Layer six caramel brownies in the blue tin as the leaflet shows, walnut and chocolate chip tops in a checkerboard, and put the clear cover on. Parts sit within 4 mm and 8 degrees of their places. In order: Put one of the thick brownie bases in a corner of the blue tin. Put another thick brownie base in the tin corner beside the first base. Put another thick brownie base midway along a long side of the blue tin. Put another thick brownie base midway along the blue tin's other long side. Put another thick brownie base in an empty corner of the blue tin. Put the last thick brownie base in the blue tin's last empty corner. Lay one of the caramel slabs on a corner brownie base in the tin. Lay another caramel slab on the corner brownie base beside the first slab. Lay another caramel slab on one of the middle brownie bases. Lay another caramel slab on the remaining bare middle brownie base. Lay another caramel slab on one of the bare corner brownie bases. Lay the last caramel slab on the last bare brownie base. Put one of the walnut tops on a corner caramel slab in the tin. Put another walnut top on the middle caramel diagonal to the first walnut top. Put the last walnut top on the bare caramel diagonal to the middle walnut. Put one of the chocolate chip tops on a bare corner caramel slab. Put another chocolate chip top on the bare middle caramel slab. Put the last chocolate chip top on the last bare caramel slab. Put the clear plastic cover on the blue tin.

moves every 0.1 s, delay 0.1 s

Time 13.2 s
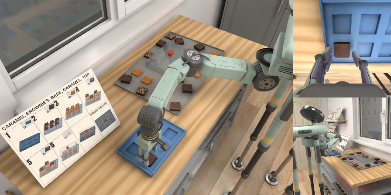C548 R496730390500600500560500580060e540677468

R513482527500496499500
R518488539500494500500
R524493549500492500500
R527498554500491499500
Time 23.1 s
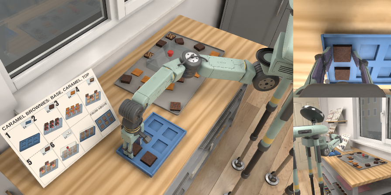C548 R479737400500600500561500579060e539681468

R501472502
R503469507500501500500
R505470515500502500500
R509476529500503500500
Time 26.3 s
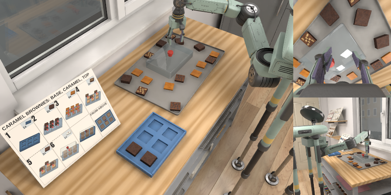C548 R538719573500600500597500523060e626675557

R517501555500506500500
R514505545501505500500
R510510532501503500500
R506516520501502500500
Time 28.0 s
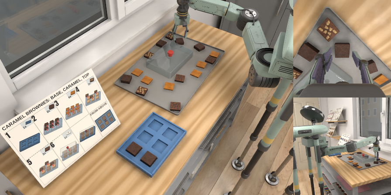C548 R546734598500600501599500513060e628684559

R500512500
R500508500
R500505500
R500503500
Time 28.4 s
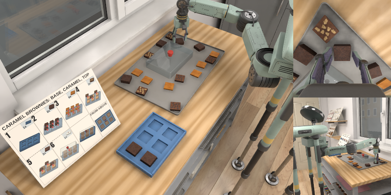C548 R546739597500600500599500513060e628686560

hold
R500500500500500500486
hold
hold
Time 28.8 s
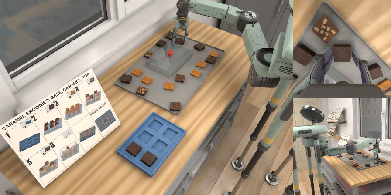C548 R546739597500600500599500513056e628686560

hold
hold
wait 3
R500494500
R500485500
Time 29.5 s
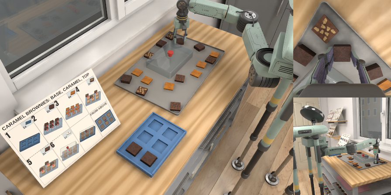C548 R546739598500600500599500513049e628685560

R500474499
R500467498
R498464492500501500500
R497463484500502500500
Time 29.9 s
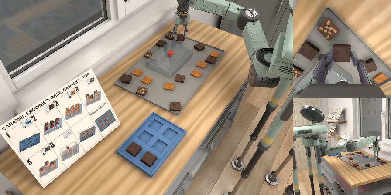C548 R546728597500600500599500512049e627679558

R494471470500503500500
R492480458500505500500
R489490448500506499500
R488497441499507500500
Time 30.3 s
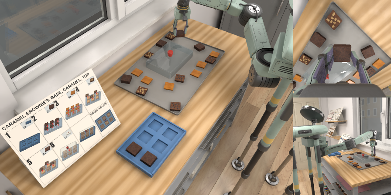C548 R543717583500600501600500507049e629673557

R488500438499507500500
R488501436499508500500e496489496
R488500436499508500500
R488501437499507500500
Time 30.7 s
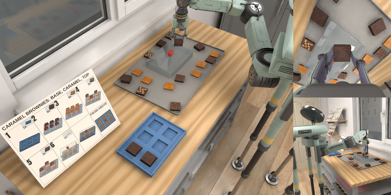C548 R538717557500600502600500496049e627669555

R487501435499507500500
R487500437499507500500
R487500436499507500500e472501498
R487500437499507500500e469504498
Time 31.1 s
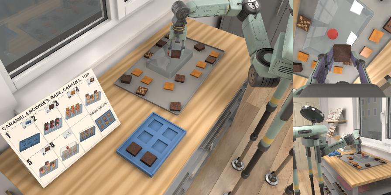C548 R533717530501600501599500486049e617665553

R487501438499508500500e465503495
R487500436499508500500e460503492
R488500436499507501500e459500488
R488500437499507500500e456503486
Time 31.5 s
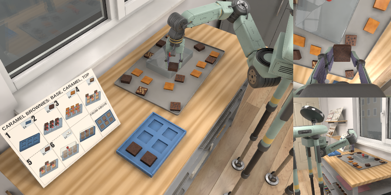C548 R526717500500600501596500474049e601666550

R488500438499507500500e453505482
R487501437499507500500e453499476
R487500437500507501500e455497472
R488499437500507501500e453504469
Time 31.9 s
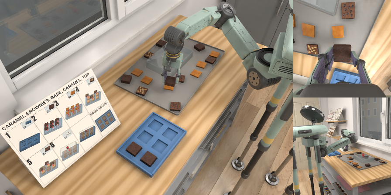C548 R522717477501600501594500465049e581666540

R488500437499507500500e455503465
R487501437499508500500e459496459
R487500438500508501500e462498457
R488500438500507501500e461508454
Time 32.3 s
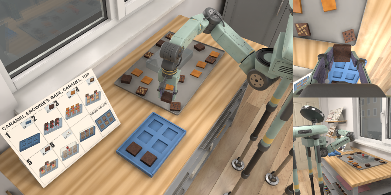C548 R516717450501600501589499455049e562666523

R487500437499507501500e465507452
R487500437499507501500e471501448
R488499439500507501500
R489501444500507501500
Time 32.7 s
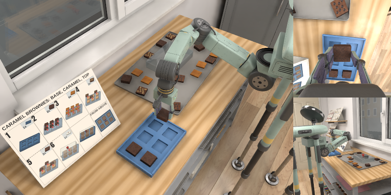C548 R511717424501600501584500446049e549667501

R490506453499505501500
R492512466499504501500
R495520480
R497525491
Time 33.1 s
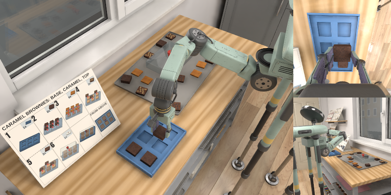C548 R508720405501600501580500440049e544669487

R499525498
R500521500
R499515501
R500509501
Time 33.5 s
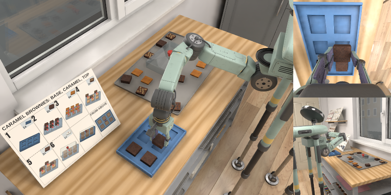C548 R507730404500600500580500439049e543673487

hold
R500501500
hold
hold
R500504500500501500500
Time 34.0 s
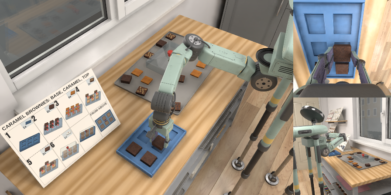C548 R507732404500600500580500440049e543674487

R500509500
R500512500
R500511500
R500509500
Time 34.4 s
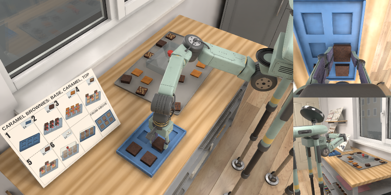C548 R507736404500600500579500439049e542675488

R500507500
R500505500
hold
R500501500
